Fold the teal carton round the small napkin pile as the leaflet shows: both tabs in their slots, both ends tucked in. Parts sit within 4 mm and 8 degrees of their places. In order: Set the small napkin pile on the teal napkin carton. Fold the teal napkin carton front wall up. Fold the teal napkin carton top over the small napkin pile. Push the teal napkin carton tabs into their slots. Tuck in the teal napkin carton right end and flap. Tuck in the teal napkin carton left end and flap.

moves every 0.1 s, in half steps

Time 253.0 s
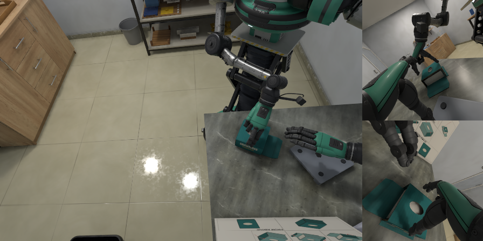C555 R552689355485599502452495412096t515483621i523612622m506610624r490540570l479538561e524649448 L589682336450582527573557462096t515536606i521370607m504370609r487369604l470376584e664613371

Rt500480487i498518487m498518488r496548548l496524542
Rt498485488i499515487m498517487r497580533l490564537
Rt500491491m499511490r499576505l488582504
Rm500506495
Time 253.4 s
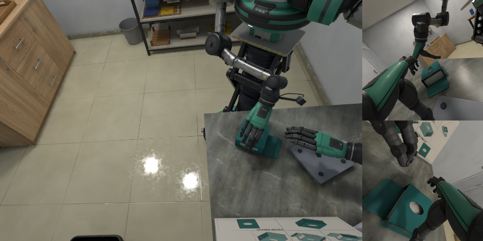C555 R552689355485599502452495412096t515464607i522629608m504629609r487622610l468611597e524649448 L589682336450582527573557462096t515536606i521370607m504370609r487369604l470376584e664613371

Rr501516492l500525481
Rl502508492
Lt501499501i500502501
Rl501501499 Lt501495506i501507507m500504504r500510506l500501501
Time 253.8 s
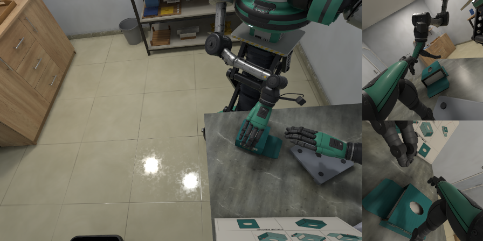C555 R552689355485599502452495412096t516464606i522629607m504630608r487630605l469625584e524649448 L589682336450582527573557462096t515536607i521371608m504370609r487370605l470376585e664613371

Rl500501499 Lt502488511i502512511m501512510r500549510l500520515
Lt500481514i502518513m502517513r502582485l505561516
Lt500482511i501517510m502519512r503573460l509579487
Lt500488506i501512506r504537455l508558461
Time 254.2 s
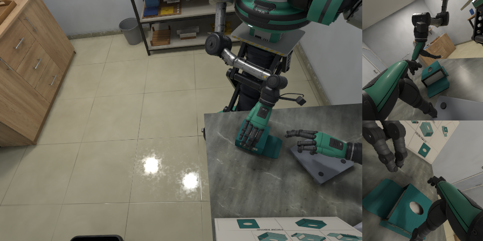C555 R552689355485599502452495412096t516464606i522629607m504630608r487630605l469626583e524649448 L589682336450582527573557462096t516516622i523390623m506390623r489457583l476451590e664613371

Lt500494502r502509474l505523461
Ll501503484
Rt500501501m500499501r500499501l500499501 Lr500500498
R498504501497500495500t500505505i500495504m500494504r500495504l501496505e488500503 Lr500500499l500500498
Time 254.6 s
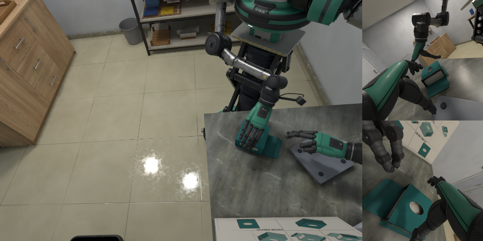C555 R552689355486599502452495412096t516464607i522629607m504630609r487630606l469625584e524649448 L589682336450582527573557462096t516512623i524394624m506393625r490460567l479461563e664613371

R497510502494498487500m500494505r500495504e471502510
R493518504489498479500t500504504i500496504m500495504r500495504e455506520
R492524505484498472500t500503503i500496504m500495504r500496504l501497504e450510530 Ll500500498
R492528505487498473500i500496504r500496504l502496504e452508529
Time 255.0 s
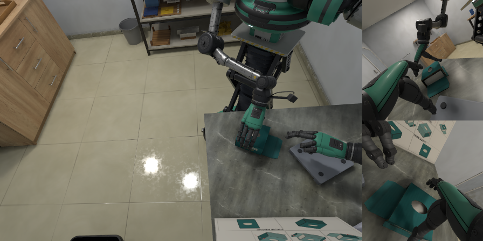C555 R551693356502600493453494412096t516469612i521623613m504622615r487623611l471620589e516650452 L589682336450582527573557462096t516512623i524394624m506393625r490460566l478461560e664613371

R494530506491500479500t500503502i500496503l501496504e461502521
R497526502494500487500t500503501e473496510
R498522501t499500500i500498501e485494503
R497516499t500503502i500496502m500498501e494494499
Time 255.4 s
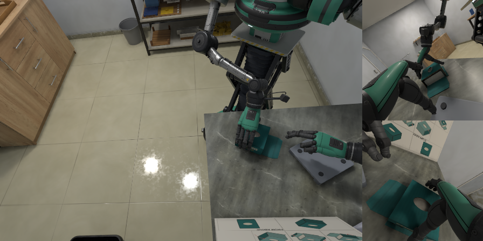C555 R551698356510599489453495412096t516469612i521620616m504621616r487621613l472616594e510649455 L589682336450582527573557462096t516512623i524394624m506393625r490460566l478461560e664613371

R498512501t500506503i500495502r500494504l500496503e499500498
Rt499505502i500497501 L500500500
Rt499501500i500503498m500501500r500501499l500503497
Rt499500500i500504498r500502498l499506495
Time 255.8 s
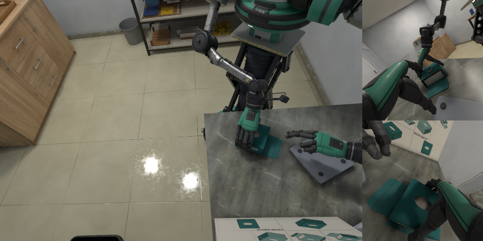C555 R551698356510599489453496412096t516475615i521618616m504620617r487618615l472612596e509649455 L589682336450582527573557462096t516512623i524394624m506393625r490460566l478461560e665613371

Ri500497503m500495504r500493504l499494504
Ri500490507m500489507r500488507
Ri500489507m500488507r500488506l500502499
Ri500488506m500488505r500488503
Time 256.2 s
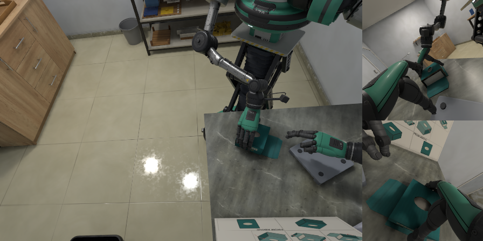C555 R551698356510599489453495412096t516474615i521612621m504609624r487607621l472609599e509649454 L589682336450582527573557462096t516512623i524394624m506393625r490460566l478461560e665613371

Rt499500500i500499500m500488502r500497500
Rt499501501i500496502m500501500r500498501l499499501
Rt499505503i499493503m500501500r500497501l500493505
Rt498506503i499492503
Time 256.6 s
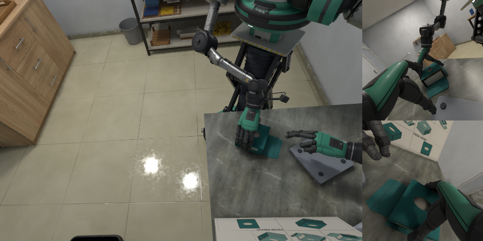C555 R551698356510599489453495412096t516476616i521614621m504608625r487606621l472608600e509649455 L589682336450582527573557462096t516512623i524394624m506393625r490460566l478461560e665613371

Rt499505502i499489504m500498500r500497501
Rt499503501r500497501
Ri500492503r500496501
hold
Rt500502501i500490503l499498502
hold
Rt500504502i499490504m500497501r500495501
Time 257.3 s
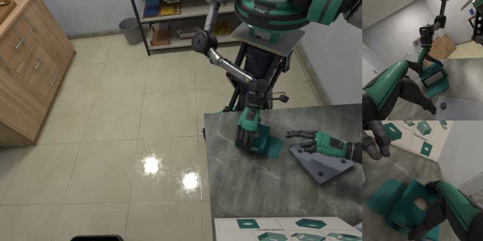C555 R551698356510599489453495412096t516479618i522610622m504607624r487606621l472606601e509649455 L589682336450582527573557462096t516512623i524394624m506393625r490460566l478461560e665613371

hold
Rt500506502i499489504
hold
Lt499496501i500503501m500501500
R501506502 L500500507500498500500t499491501i500510501m500507500
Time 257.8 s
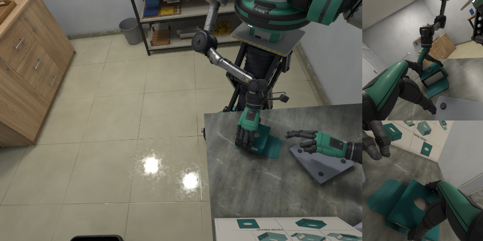C555 R551698356510599488453494412096t517479618i521611622m504606625r487605621l472606601e509649455 L589682336450582527573557462096t515511623i524394624m506394625r490460566l478461560e665613371

R501500502 L499500520500492500500t500486501i500515501m500512500
R499492503500498500500 L497498540498482501500t500488501i500513500m500512500
R499480506500494500500t497505502 L495498563498474501500i500511500m500512500
R498474511500488500500 L494498578499468503500i500512500m500512500
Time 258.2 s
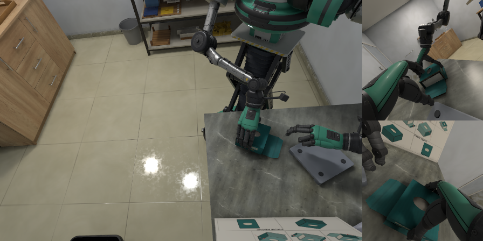C555 R551696356510599489455494411096t518479618i521611622m504606625r487604621l472605602e508649455 L588682344447582520577557470071t515496626i524412625m506408625r490460566l478461560e670603374

R496480519502482499500t496505502i500487504r501496501 L493498584501466502500t500498498i500512500m500512500
R494488523500476500500 L491498582500466500500t500493499i500512500m500512500
R493494526500470500500 L491498582500466500500t500490500i500505500m500512500
R494496528500468500500t496506502i500490503 L491508575499468503500t500489500i500505500m500505500
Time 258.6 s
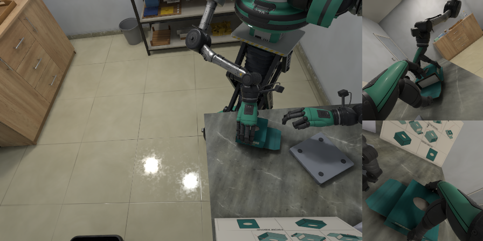C555 R550693361512599491471494404096t517478617i521609623m504606625r487604622l472605602e501648459 L587682362443582506582557491050t515490624i524426625m506424625r490460566l478461560e673588377

R494496528502468499500 L491520563501472504500t500489500m500505500
R496496527502468499500l501500500e461482521 L488538544500482507500t500499500m500502500
R496496527499468498500e463480520 L486554523499490510500t500495499i499505499m500506499r500500498l501500498
R495498522500474500500 L486554507499496510500t500497500i499500500m500501500r499500500l501500500
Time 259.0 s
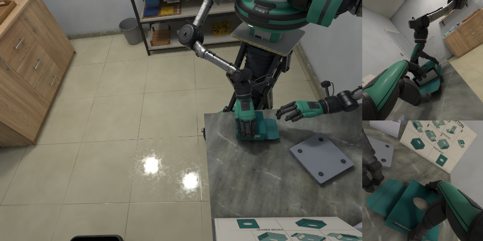C555 R549692367514599494495494400096t516478617i521609622m504606625r488605622l472606601e493645464 L584690371439579497579561503038t515482624i524429625m506429625r490460566l479461559e673595377

R495500515502482499500 L489542502498500508500t500495500i500501500m500501500
R498498508502490499500 L494524502499500506500t501491499i500503500m500503500r500499498l500499498
Ri500491503m500497500l499500500 Lt500499500i501499500m500499500r501500500l500500501
Lr500500501l500500501
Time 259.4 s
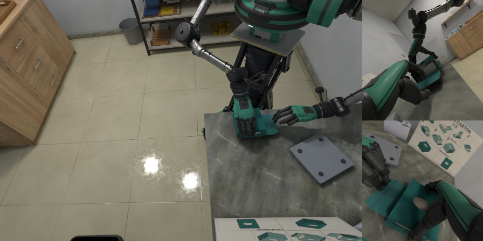C555 R548692369514599496504495400096t516478617i521609622m504606625r488605622l472606601e490643465 L582696371436577497577564503028t516474624i523432625m506431625r490460565l479461558e672603376

R498500501 Li500497500
hold
R500498500 L492504498t500501500
R500496500 L482510498500502500500
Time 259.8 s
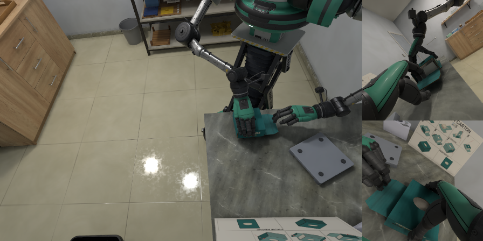C555 R548692370514599496504495400096t516478617i521609622m504606625r488605622l472606601e490643466 L582696371436577497577564503034t515477624i524429625m506429625r490460566l479461560e672603376

R500494500 L475510498
L470506498
R500500500 L467502500
R500508500 L466500499
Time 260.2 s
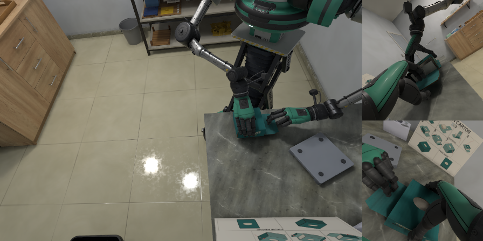C555 R548691369514599496504495400096t516478617i521609622m504606625r488605622l472606601e490643465 L576698371436577497577564503034t515478624i524429625m506429625r490460566l479461560e670608375

R500516500 L476500499
R500524500t498505502r500495501l500501499
R501528502
R502530503 Lt500499500
